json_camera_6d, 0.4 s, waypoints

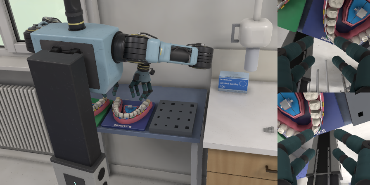R 4 17 1474, -12 93 35, 76 31 -57, 30, tips 18 -23 131, 19 23 131, -19 23 131, -19 -23 131. L -151 4 1518, 17 95 26, 97 -20 10, 30, tips 19 23 131, 19 -23 131, -19 -23 131, -19 23 131. Base. Camera 913, -8 -86 -50
{"right": {"position": [0.004, 0.017, 1.474], "rotation": [0.639, -0.192, 0.745, 0.759, 0.312, -0.571], "gripper": 0.030, "thumb": [0.018, -0.023, 0.131], "index": [0.019, 0.023, 0.131], "middle": [-0.019, 0.023, 0.131], "ring": [-0.019, -0.023, 0.131]}, "left": {"position": [-0.151, 0.004, 1.518], "rotation": [-0.151, -0.240, 0.959, 0.974, -0.202, 0.103], "gripper": 0.030, "thumb": [0.019, 0.023, 0.131], "index": [0.019, -0.023, 0.131], "middle": [-0.019, -0.023, 0.131], "ring": [-0.019, 0.023, 0.131]}, "base": [0.000, 0.000, 0.000]}

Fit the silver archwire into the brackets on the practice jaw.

{"right": {"position": [0.026, 0.008, 1.461], "rotation": [0.639, -0.188, 0.746, 0.760, 0.309, -0.572], "gripper": 0.030, "thumb": [0.018, -0.024, 0.131], "index": [0.019, 0.024, 0.130], "middle": [-0.019, 0.023, 0.131], "ring": [-0.019, -0.022, 0.131]}, "left": {"position": [-0.175, -0.008, 1.518], "rotation": [-0.150, -0.239, 0.959, 0.975, -0.197, 0.103], "gripper": 0.030, "thumb": [0.019, 0.024, 0.131], "index": [0.019, -0.024, 0.131], "middle": [-0.019, -0.023, 0.131], "ring": [-0.019, 0.023, 0.131]}, "base": [0.000, 0.000, 0.000]}
